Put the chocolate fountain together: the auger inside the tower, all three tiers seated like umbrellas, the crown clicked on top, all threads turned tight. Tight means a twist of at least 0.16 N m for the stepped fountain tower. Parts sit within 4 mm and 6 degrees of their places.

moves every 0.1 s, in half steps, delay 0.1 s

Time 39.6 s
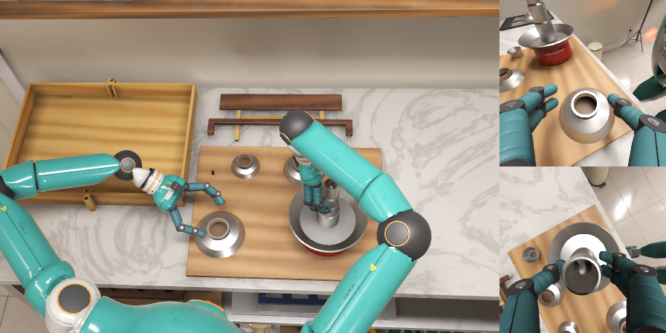C560 R525802407533594490471500404043t500469646i512530647m488530647e555746355 L453828409578553467453514413074t500546645i512455646m488455646e341779402

R499498496500414500500t500506500i500495500m500495500
R500498498500442500500i500495500m500495500
R500502500500490500500t500509497i500493498m500494498
R500502502500536500500t500520492i500485495m500486495e483492513
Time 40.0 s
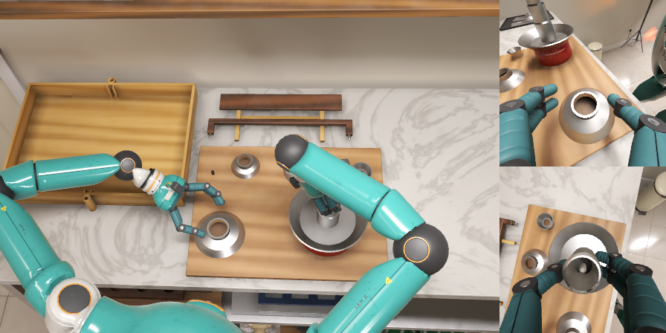C560 R525802406534594509524500403034t500474646i512525647m488525647e560747350 L453828408578553467453514413074t500546645i512455646m488455646e341779402

R499502504498574502500t500526489i500480493m500481493
R499500504500598502500t500523490i500483494m500483494
R501500504500608500500t500523491i500482494m500483495e470498531
R502500502500612500500
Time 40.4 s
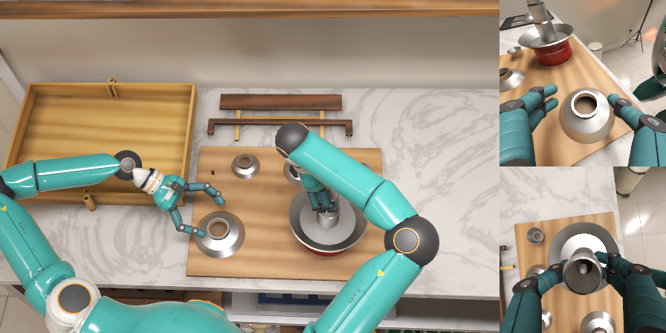C560 R525802407532594489467500406031t500476645i512524646m488523646e553746356 L453828409578553467453514413074t500546645i512455646m488455646e341779402

R502500502500612500500e484504517
R502502500500612500500
R502502500500612500500e502504500
R502502498500610500500t500522492i500484495m500484495
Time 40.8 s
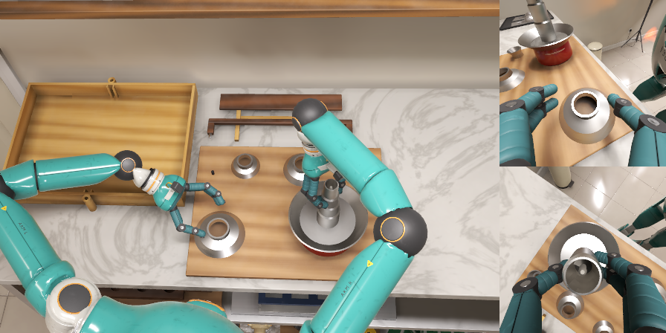C560 R526802407514594468408500461031t500475645i512524646m488523646e552747359 L453828409578553467453514413074t500546645i512455646m488455646e341779402

R502500498502610500500e520498480
R503502496502610500500m500485495 L500500500
R503502496500612500500t500522492e535496458
R501502496500612500500
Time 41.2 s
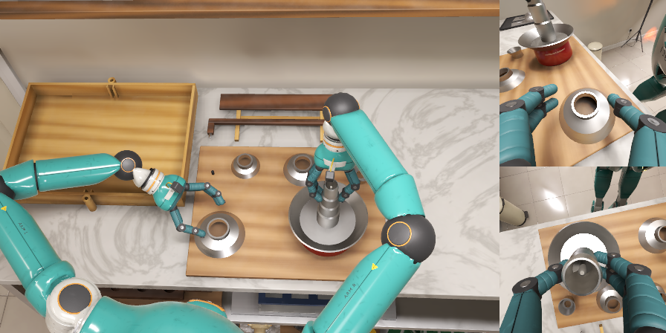C560 R526802407487594469409501541031t500475645i512524646m488523646e557747352 L453828409578553467453514413074t500546645i512455646m488455646e341779402

R501500494502612500500e538488440
R499500494502606502500t500516495i500488497m500489497
R499500496502588502500t500505498i500496499m500496499
R498500498500560502500t500499500i500501500m500501500e525508464
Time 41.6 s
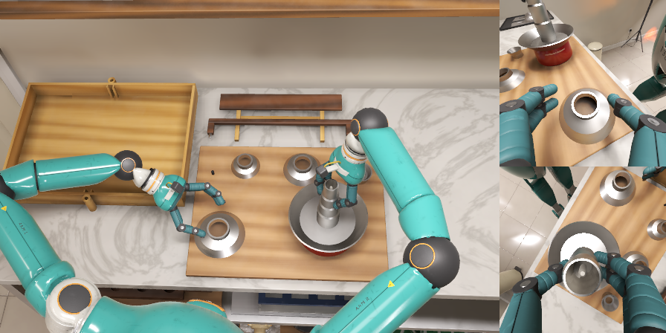C560 R527802406468594488466500594031t500475645i512524646m488523646e565745340 L453828409578553467453514413074t500546645i512455646m488455646e341779402

R496500499500510500500t500498500i500502500m500502500
R498500502500464500500t500497500i500503500m500503500
R497502506500426500500t500496500i500504500m500504500
R497502506500402500500t500495500i500505500m500506500
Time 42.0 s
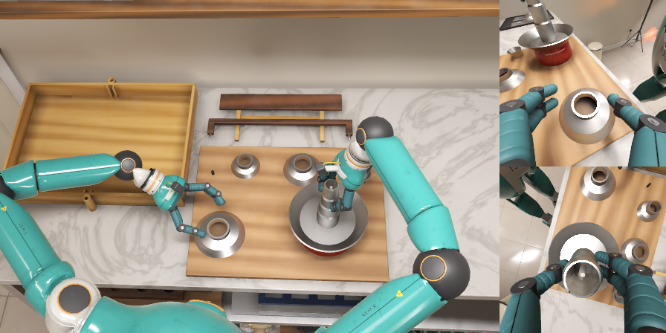C560 R526802406469594487463500593038t500472645i512526646m488526646e564748344 L453828409578553467453514413074t500546645i512455646m488455646e341779402

R497502506500392500500i500504500e461508562
R495500503498388500500m500503500
R494498501498388498500e459498545
R494500501500390500500i500501500
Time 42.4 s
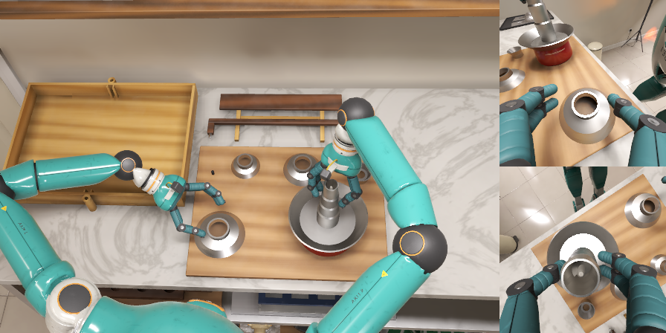C560 R526802407488594468407500537046t500468645i512531646m488531646e556749356 L453828409578553467453514413074t500546645i512455646m488455646e341779402

R494500501500390500500e473496525
R494502499500388500500
R494498499500390500500e489490502
R496500497498392500500e495486493
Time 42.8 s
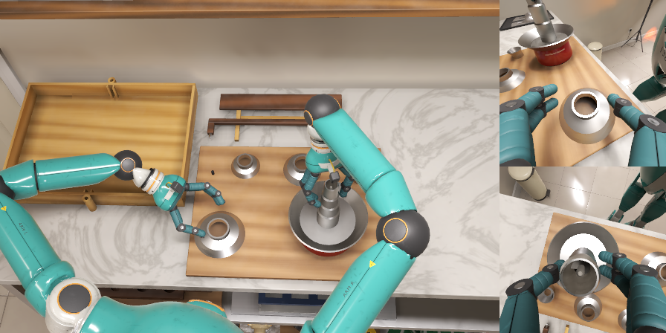C560 R525802407512594468406500466047t500467645i512531646m488531646e553749359 L453828409578553467453514413074t500546645i512455646m488455646e341779402

R496498497500390500500
R497498495500388500500t500504500i500496500m500496500e519494477
R499500494500390500500i500495500
R499500496500396500500t500505500m500496500e531500467
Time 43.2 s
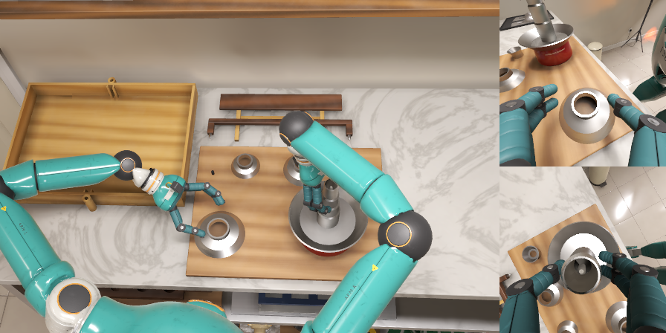C560 R525802406533594490471500404044t500469645i512530646m488530646e556747354 L453828409578553467453514413074t500546645i512455646m488455646e341779402

R499500496498414500500t500504500i500495500m500496500
R499498496500438500500t500504500i500495500m500496500
R500500498500466500500t500504500m500496500
R500500500t500505499i500496499
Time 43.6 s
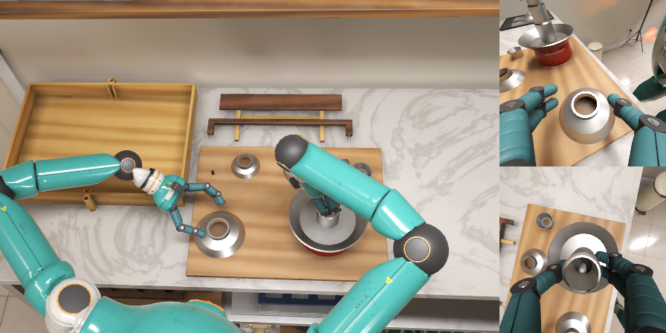C560 R525802406533594510527500404035t500473645i512525647m488525646e561748349 L453828409578553467453514413074t500546645i512455646m488455646e341779402

Rt500517494i500487496m500489497
Rt500527488i500479492m500481493
R500500500500504500500i500478492m500480493
R500500500500524500500t500521492i500481494m500484495
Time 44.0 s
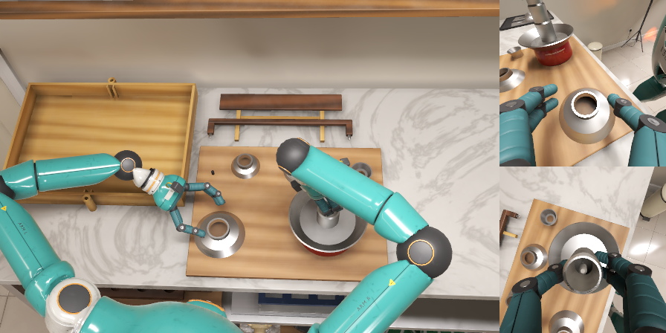C560 R525802406533594510529500404031t500476645i512524646m488523646e561748349 L453828409578553467453514413074t500546645i512455646m488455646e341779402

R500500502500548500500t500517494i500484495m500487496e478492520
R499500504500576500500
R501502504500598500500e467496532
R503502505500608500500
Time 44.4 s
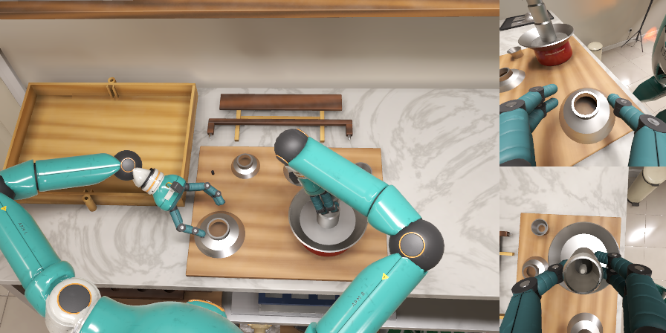C560 R525802406535594498495500400031t500475645i512524646m488523646e557747353 L453828409578553467453514413074t500546645i512455646m488455646e341779402

R504502503500610500500t500520493m500486496e477502524
R504504501500610500500t500522492i500482494m500484495
R506504501500612500500t500525490i500480493m500482494e497506507
R506504499500612500500t500526489i500479493m500481494
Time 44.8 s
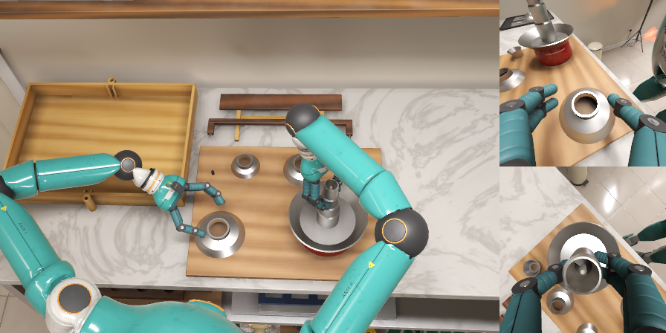C560 R526803407520594471418500443031t500475645i512524646m488523646e552748359 L453828409578553467453514413074t500546645i512455646m488455646e341779402

R506504499500612500500m500482494e514502489
R507504497500610500500t500525490i500480493
R507504495500610500500e531498467
R507504495500612500500t500522492i500482494m500484495
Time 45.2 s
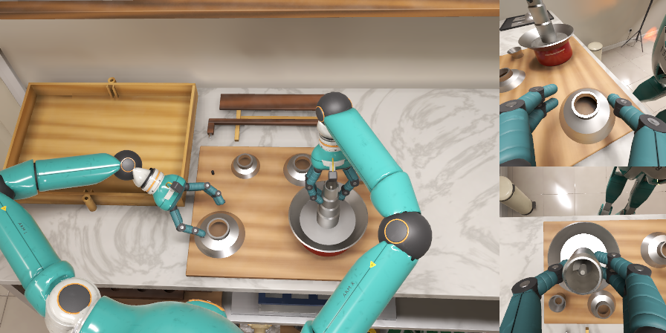C560 R526803407492594466403500522031t500475645i512524646m488523646e556748355 L453828409578553467453514413074t500546645i512455646m488455646e341779402

R505504495500610500500t500524490i500480493m500483494e539494446
R505504495500610500500
R505504495500606500500t500519493i500485495m500487496e537490434
R503504494500588500500t500506498i500495499m500495499
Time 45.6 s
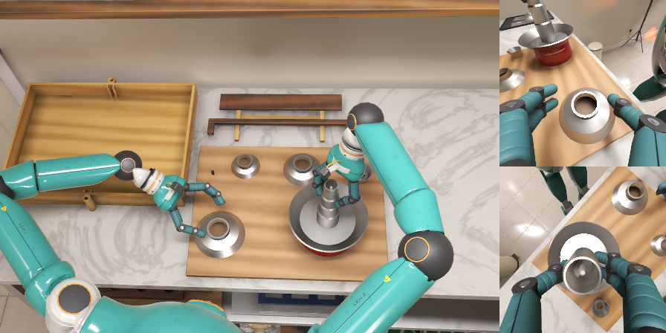C560 R527803407472594479442500581031t500475645i512524646m488523646e562747346 L453828409578553467453514413074t500546645i512455646m488455646e341779402

R503504496500560500500t500499500i500501500m500501500e526506460
R502504500500512500500t500498500i500502500m500502500
R502504502500464498500t500497500i500503500m500503500
R499504504500424498500t500496500i500503500m500504500
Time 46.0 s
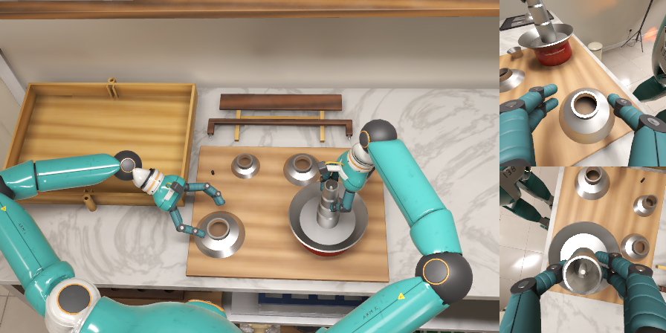C560 R527803406466594491476501597036t500473645i512527646m488525646e566748341 L453828408578553467453514413074t500546645i512455646m488455646e341779402

R497500504500402500500t500495500i500505500m500505500e468508557
R495500503500392502500
R495500503500390500500t500498501m500503501e457498553
R495500503500390500500i500501500
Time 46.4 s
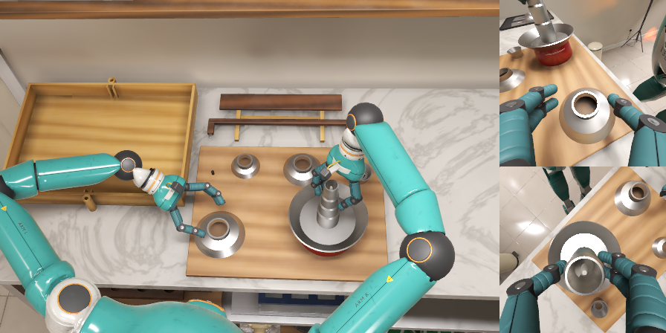C560 R527803406480594471418500557045t500468645i512531646m488530646e559749353 L453828409578553467453514413074t500546645i512455646m488455646e341779402

R493498503500390500500
R494502501500390500500e475500526
R494500499500388500500
R494498497500388500500e489492504
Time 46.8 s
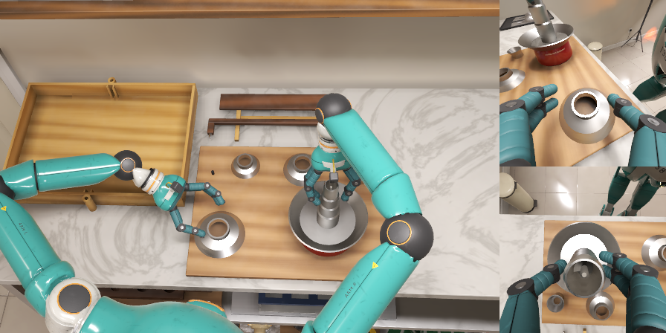C560 R527803407508594466402500478046t500468646i512532646m488531647e553749359 L453828409578553467453514413074t500546645i512455646m488455646e341779402

R494500497500390500500
R494500497500390500500e509494487
R497500495500392502500t500505500i500496500m500495500
R499498496500392502500i500495500e526496470
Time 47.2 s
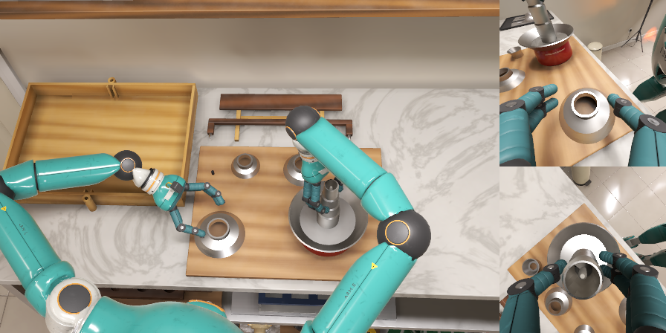C560 R526803406528594480442500418046t500468646i512532646m488531647e554748358 L453828409578553467453514413074t500546645i512455646m488455646e341779402

R499500496500394500500t500505500m500494500
R499498496500414500500t500505500i500495500m500494500
R501500496500442500500t500501500i500495500
R500500500500490500500i500495500m500499499
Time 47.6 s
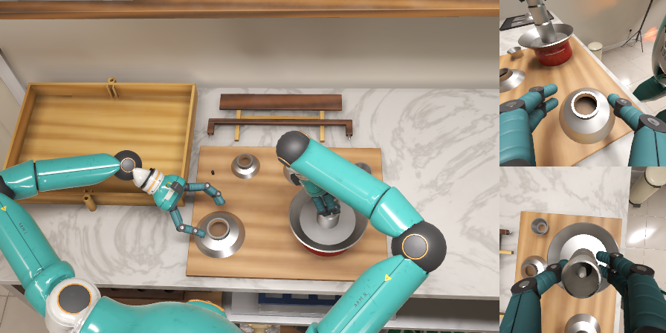C560 R526803406534594506518500402035t500473646i512526646m488525647e561749350 L453828409578553467453514413074t500546645i512455646m488455646e341779402

R500502502500540500500t500513496i500493498m500491497e483492515
R499502504500580500500t500524491i500487495m500484494
R501502504500602500500t500528488i500484494m500480493
R503504505500614500500t500525490m500481494e470500531
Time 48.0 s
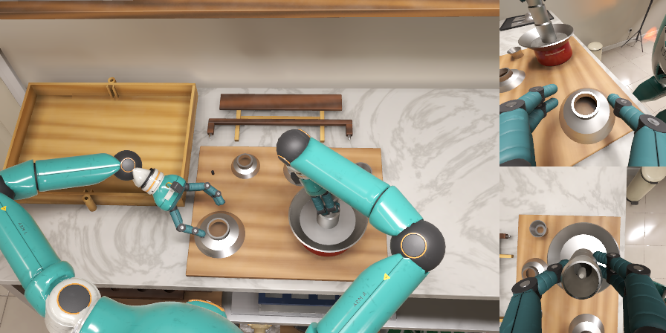C560 R526803406534594494483500401031t500475645i512523646m488524646e556748355 L453828409578553467453514413074t500546645i512455646m488455646e341779402

R503504505500616500500t500524491m500480494
R504506503500616500500t500523491e489506516
R506508503500612500500m500481494
R506508503500608500500i500485495e507504495
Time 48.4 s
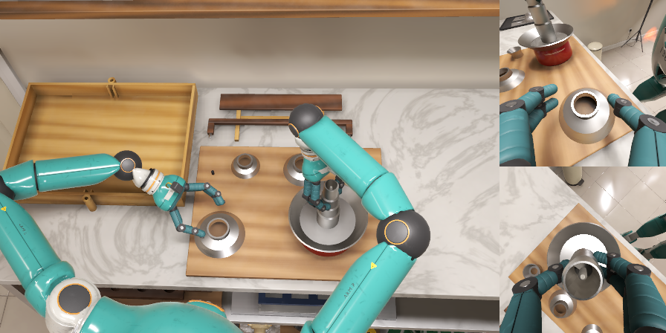C560 R526803406517594470414500449031t500475645i512523646m488524646e553749359 L453828409578553467453514413074t500546645i512455646m488455646e341778402

R506508501500600500500e512502490
R506508501500586498500e515500485
R506508501500570498500
R506506501500554500500
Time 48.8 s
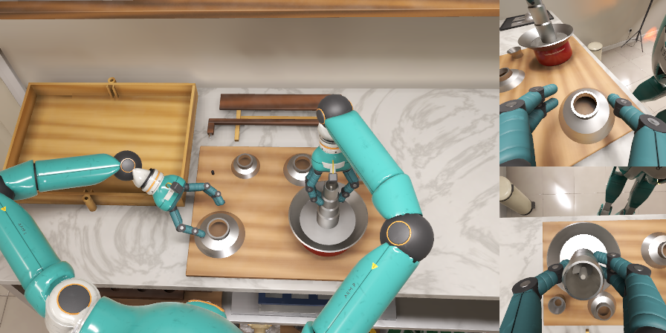C560 R526804406495594466401500516031t500475645i512523646m488524646e556749356 L453828408578553467453514413074t500546645i512455646m488455646e341779402

R506508501500540500500
R504508501500522500500
hold
hold
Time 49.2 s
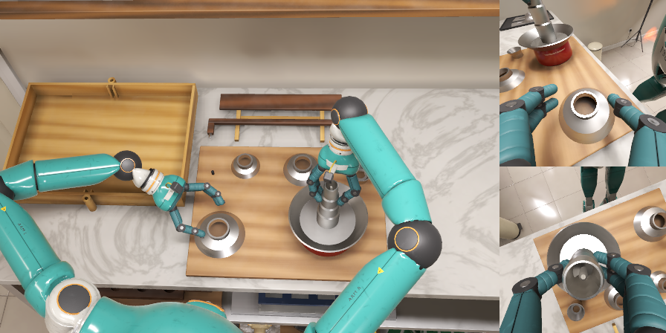C560 R526804406486594468408500539031t500476645i512523646m488524646e558749354 L453828408578553467453514413074t500546645i512455646m488455646e341779402

R504506501500514498500
R506506501500530498500
R506506499500536500500e512494480
R506506499500532500500
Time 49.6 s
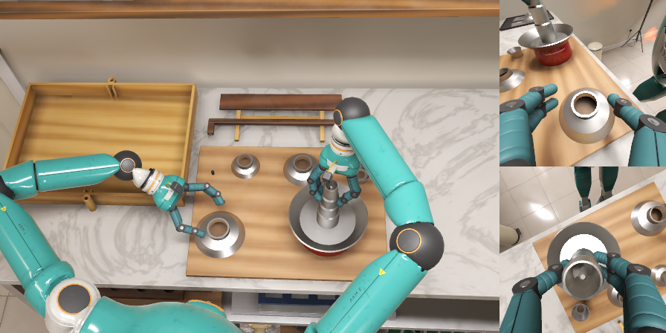C560 R526804406482594470414500551031t500476645i512523646m488524646e559749352 L453828408578553467453514413074t500546645i512455646m488455646e341779402

R504506501500520498500
R504506501
hold
R504506501500502500500
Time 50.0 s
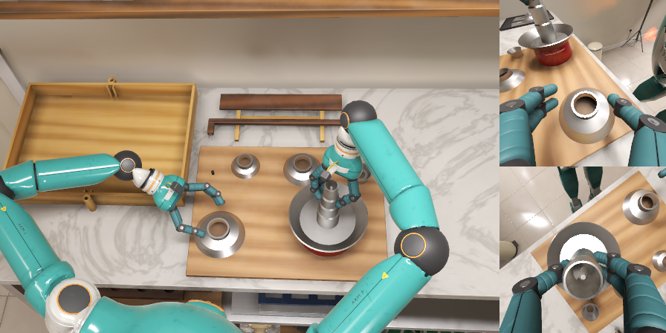C560 R526804406479594473421500561031t500476645i512523646m488524646e560748351 L453828408578553467453514413074t500546645i512455646m488455646e341779402

Rt500517494i500488496m500485495
R502504500t500506499i500496499m500495499 L502508498
R500500500t500499500i500501500m500501500 L505518495
Rt500498500i500502500m500502500 L509532494
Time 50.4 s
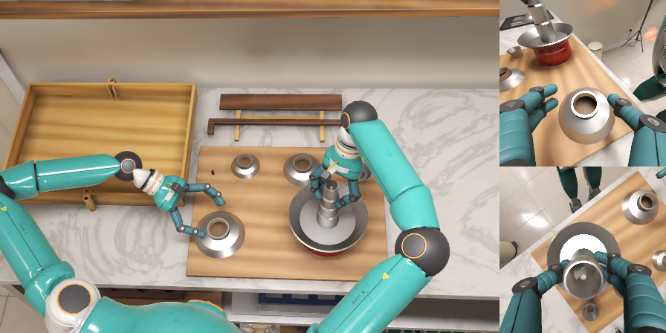C560 R526803406479594473421500562033t500474645i512524646m488526646e560748351 L454830408578553467453514413074t500546645i512455646m488455646e341780402

R500498500t500497500i500503500m500503500 L514542492t500495500i500505500m500505500
R503488505t500496500i500504500m500504500 L513544494t500488500i500512500m500512500
R506472509t500488500i500512500m500511500 L511534496t500488500i500512500m500512500
R511450514 L507522497i500506500m500506500
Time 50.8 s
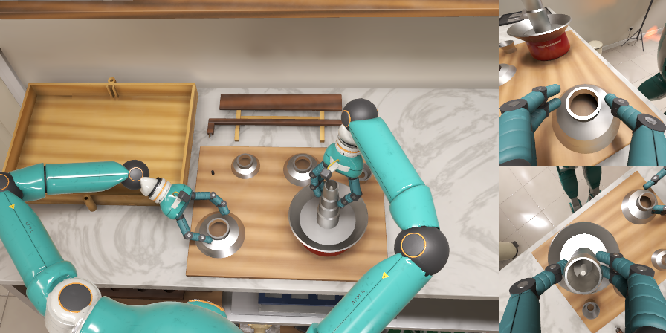C560 R527802407479594473421500562041t500471645i512528646m488529646e560748351 L456838407578553467453514413059t500539645i512462646m488462646e343783404

R515436517 L504512499t500500501i500502500m500502500
R513444517 L502506500t500492498i500505499m500506499
R508462512 Lt500481495i500513497m500514497
R505482505 Lt500473492i500519496m500520496
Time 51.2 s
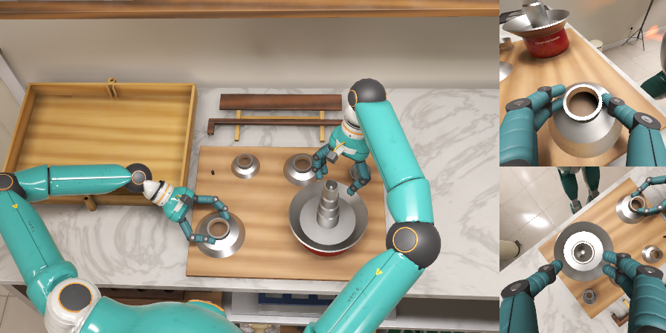C560 R530789410479594473421500562059t500461645i512537646m488538646e556746354 L457840407578553467453514413048t500533645i512471645m488465646e344785405

Lt500480494i500512497m500519496
R500500500 Lt500486497i500505500m500519497
Lt500493499i500496502m500516498
R502500502t500496500i500505500m500504500 Lt500497500i500492503m500513499
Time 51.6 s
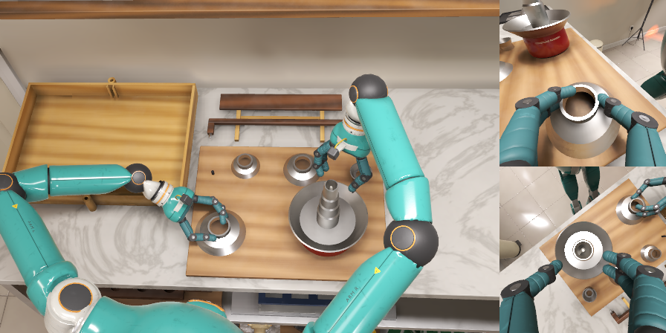C560 R530788411479594473421500562059t500461645i512537646m488538646e555746354 L457840407578553467454514413040t500530645i512481644m488462647e344785405

R513496507e493496507 L500492500t500498500i500492502m500511499
R530490512e490498510 L500482500t500499500i500493501m500509499
R555486509e497504507 L502466500i500495501m500508499
R580488497498500500500e508512500 L508450500t500498500m500507499
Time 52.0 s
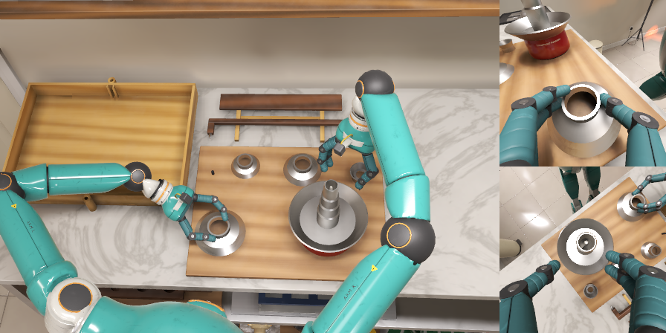C560 R536786413479594473421500562067t500457645i512542646m488541646e554746355 L457836407578553467454514413047t500533646i512473646m488464647e344783405

R599496474e526510481 L520426500i500497500m500506499
R604504457e536504460 L535402499500498500500t500498499i500498500
R602512449e539506455 L545396499500496500500m500505499
R591512451e533502457 L553396498500496500500
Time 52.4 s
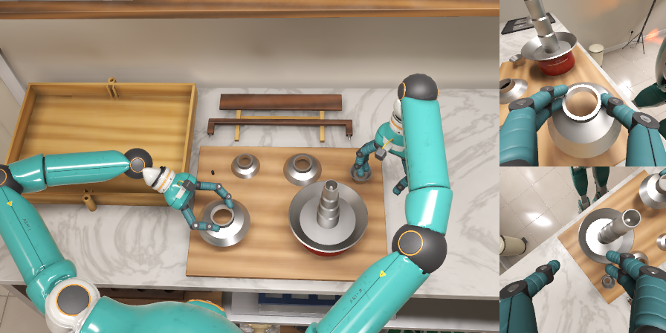C560 R558787405478594472421500562067t500457645i512542646m488541646e561748349 L464817407579553468455514412049t500534645i512470646m488465647e347774406

R565510462e523500468 L559398501500496500500t500495499i500501500m500508499
R541506475e512498480 L565398502500494500500t500492499i500504500m500510499
R520506490 L569402501498494500500t500491498i500505499m500511498
L573404500500494500500t500492499m500510499
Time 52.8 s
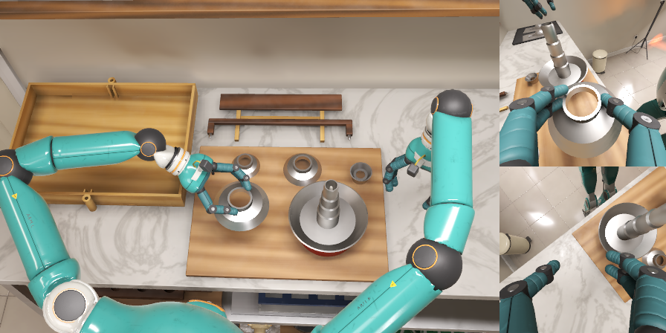C560 R568788399478594473421500562067t500457645i512542646m488541646e564747344 L478795407580553471458514410047t500533645i512473646m488465647e359763409

L577412501500492500500t500494499i500500499m500508499
R498500500 L583420502500490498500t500496500i500498501m500507499
L595434502500490498500t500497500i500496501m500506499
L604450502500490500500t500498500
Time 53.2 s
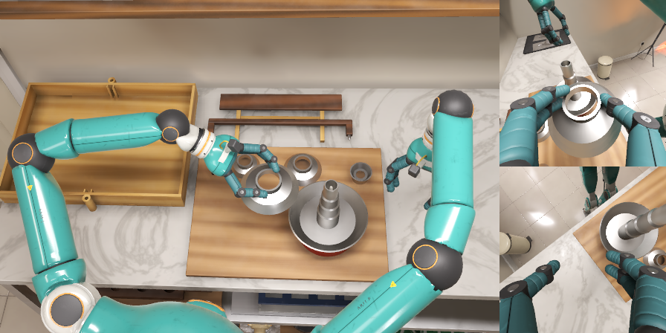C560 R568788399479594472421500562067t500457645i512542646m488541646e564747344 L496778408581553476464514408048t500534646i512472646m488465647e376754411

L606474500500490500500m500505499
L602496501500492498500i500498500
L575510502
L546512503i500499500
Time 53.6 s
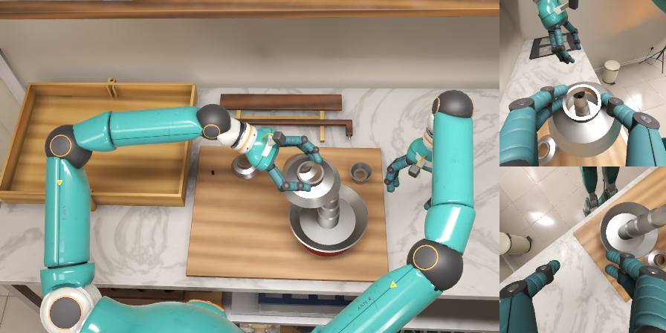C560 R568788399479594472421500562067t500457645i512542646m488541646e564747344 L516775408582553479468513406049t500534646i512470646m488465647e392750412

L520508502t500496499i500501500m500507499
L506502499500498500500t500495499i500502500m500508499
Lt500494499
Lt500495499m500507499
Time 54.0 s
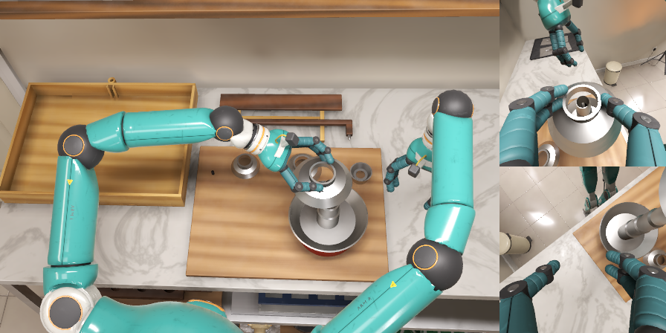C560 R568788399479594472421500562067t500457645i512542646m488541646e564747344 L520776408583553480469513406048t500534646i512471646m488465647e398751412

Lt500496499m500506499
L512502500t500497499i500499500e511494496
L523510496t500497500m500505499
L525530495502500500500t500497500
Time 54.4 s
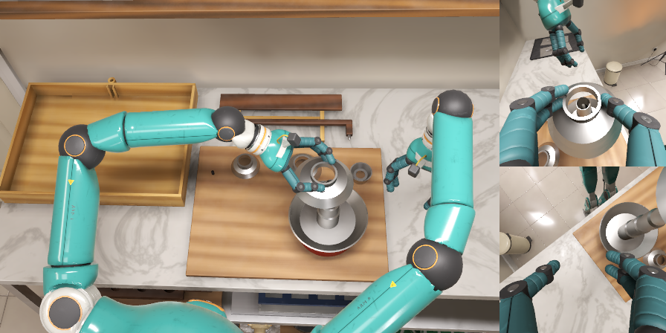C560 R568788399479594472421500562067t500457645i512542646m488541646e564747344 L522776408583553480469513406049t500534645i512471646m488465647e399750411

L521554498t500495500m500507499
L512574500i500501500
L502590500t500495499
L498594500m500506499e501536515
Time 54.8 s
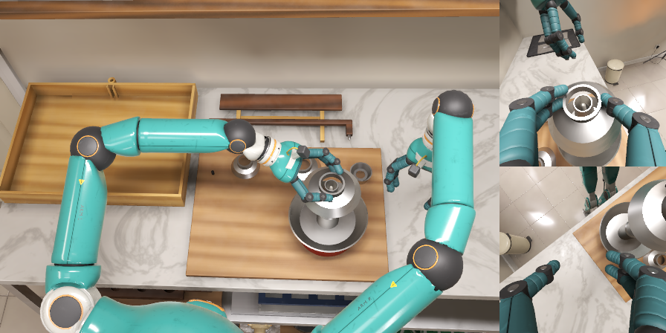C560 R568788399479594472421500562067t500457645i512542646m488541646e564747344 L525792408582553481469514406048t500534646i512471646m488465647e403757414

L500584498t500497499i500499500m500505499e504530511
L500572498e504528509
L500558500t500498500i500498500e502528509
R500498500 L500546502t500496499i500499500m500506499e505524507
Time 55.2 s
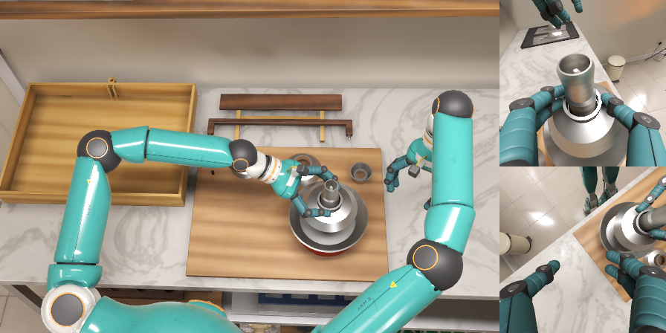C560 R568788399479594473421500562067t500457645i512542646m488541646e564747344 L525808408582553481469514406049t500534646i512470646m488465647e404763416

L498542500t500494499i500501500m500507499e503518505
L498534500t500492499i500503500m500508499e501516504
L500516500i500505499e500508502
L500514500i500504499m500509499e502508502
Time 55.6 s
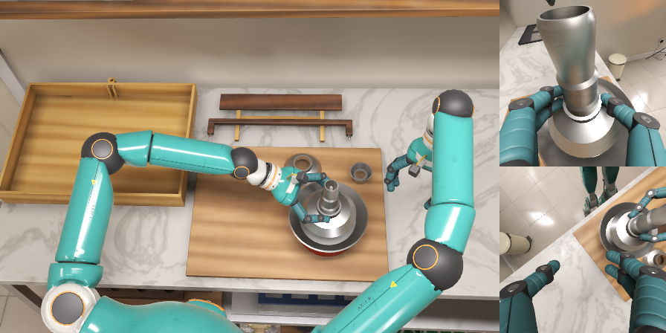C560 R568788399479594472421500562067t500457645i512542646m488541646e564747344 L525815408583553481469514406049t500533646i512470647m488465647e405767417

Lt500494499m500507499e500500500
Lt500495499i500502499
Lt500496499i500501500m500506499
Lt500497500m500504500
